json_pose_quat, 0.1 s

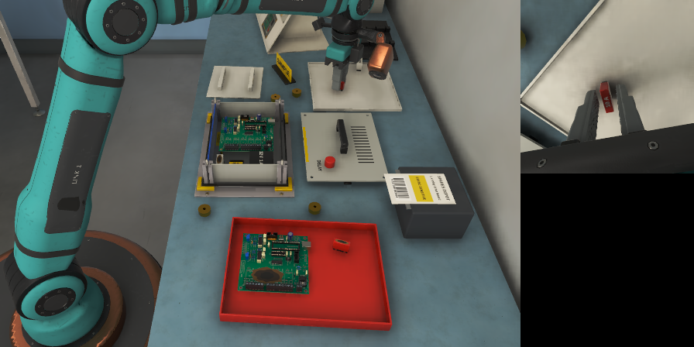R 674 540 21, 0 0 -100, 43 90 0, 22. Camera 582 -466 671, -8 70 -70, 99 11 0
{"arm": {"position": [0.674, 0.540, 0.021], "rotation": [0.000, 0.220, 0.975, 0.001], "gripper": 0.022}}

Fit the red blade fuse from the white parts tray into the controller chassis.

{"arm": {"position": [0.674, 0.540, 0.022], "rotation": [0.000, 0.220, 0.975, 0.000], "gripper": 0.000}}
